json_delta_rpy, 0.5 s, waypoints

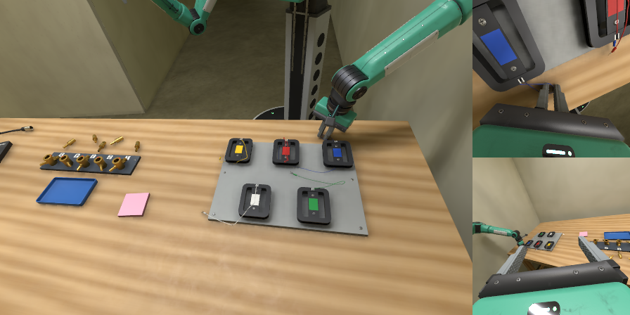R 574 -230 405, 40 90 -16, 90 -42 -15, 110. L 438 458 15, 2 -21 -98, 5 -98 21, 11. Camera 1005 722 586, -40 -55 -74, -71 70 -13

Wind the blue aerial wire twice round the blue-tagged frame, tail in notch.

{"right": {"position": {"x": -0.2, "y": -2.9, "z": -0.4}, "rotation": {"roll": -0.1, "pitch": -0.2, "yaw": 0.5}}, "left": {"position": {"x": 6.9, "y": -29.6, "z": -1.3}, "rotation": {"roll": -0.6, "pitch": 0.3, "yaw": 4.8}, "grip": 0.09}}
